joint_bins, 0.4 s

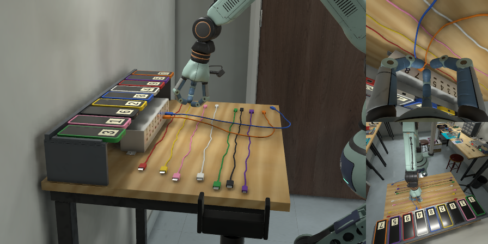R joints 11 24 100 4 33 -108, 523 -105 73, 22 -4 -98, -7 100 -6, 15, tips 0 -15 132, 13 8 133, -14 7 133. Torso joints 198. Base. Camera 321 1302 474, 15 -94 -31, -99 -16 1

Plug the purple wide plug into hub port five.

139 115 145 121 129 181 28 128 128 128 128 128 128 128 128 128 128 128 128 128
